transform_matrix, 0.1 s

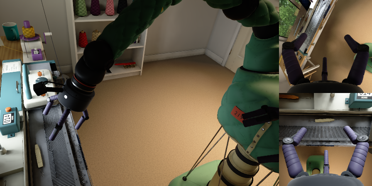R 805 -176 910, 51 0 -86, 47 -84 28, 102. L 451 121 1059, 64 -48 -60, -65 -76 -8, 102. Camera 810 262 1354, -41 -69 -60, -89 43 11
right matrix: 0.720 0.473 0.508 0.805 0.547 -0.837 0.003 -0.176 0.427 0.276 -0.861 0.910; gripper: 0.102
left matrix: 0.415 -0.647 0.639 0.451 -0.439 -0.758 -0.482 0.121 0.796 -0.081 -0.599 1.059; gripper: 0.102

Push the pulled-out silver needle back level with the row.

right matrix: 0.723 0.474 0.503 0.787 0.546 -0.838 0.004 -0.177 0.423 0.272 -0.864 0.943
left matrix: 0.415 -0.647 0.640 0.451 -0.440 -0.758 -0.481 0.121 0.797 -0.082 -0.599 1.059
